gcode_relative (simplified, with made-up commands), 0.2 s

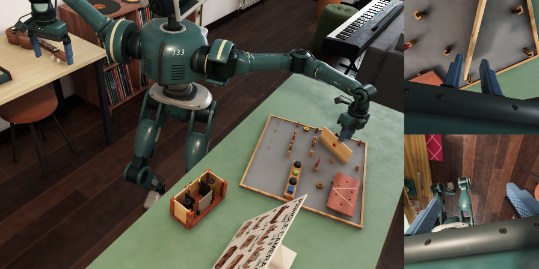R 393 -276 395, 0 0 -100, 0 -100 0, 110. L 59 753 112, -1 0 -100, -68 74 1, 29. Base. Camera 1231 466 976, -73 -19 -65, -31 95 7

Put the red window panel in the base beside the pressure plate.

T2 G91 G1 X-0.8 Y0.0 Z-1.1
